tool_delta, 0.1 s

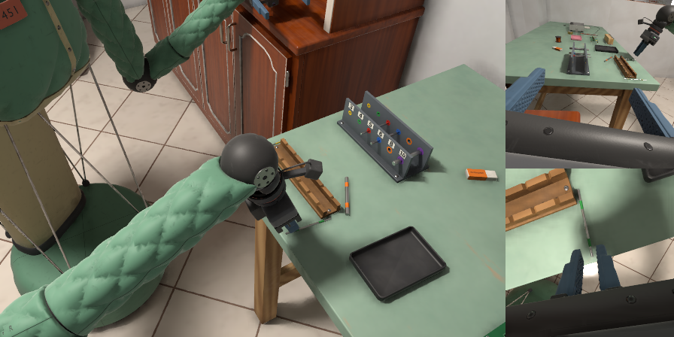R 72 682 490, 36 92 14, 38 0 -93, 18. L 91 574 1102, 41 7 -91, -91 12 -40, 110. Camera 1526, 0 74 67, 100 0 0

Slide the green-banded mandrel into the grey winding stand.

R499500502 L500500500500500500500
